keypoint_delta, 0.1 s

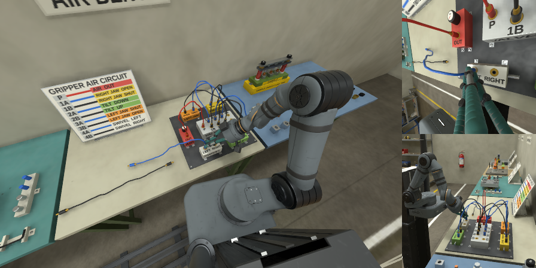R 35 620 366, -67 74 1, 36 31 88, 11. Base. Head -13 55. Camera 715, 0 82 57, 100 0 0

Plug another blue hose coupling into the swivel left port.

R499505499504504512496496492 B500500500
